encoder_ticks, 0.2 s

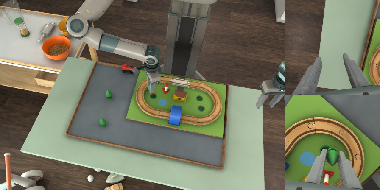R joints 57 34 -100 119 -128 81 -30, 404 -125 78, -1 0 -100, -86 -51 1, 29. L joints 88 70 -122 119 72 -61 -110, 444 421 167, 0 0 -100, 29 -96 0, 52. Torso joints 846. Base. Camera 1173 9 1203, -53 -12 -84, -22 98 -1
2698,2438,914,3405,592,2965,1705,29,3053,2847,661,3397,2864,1351,798,52,846,0,0,2048

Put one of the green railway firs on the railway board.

2679,2406,916,3352,578,2946,1705,23,3053,2847,661,3398,2864,1351,799,52,846,0,0,2048
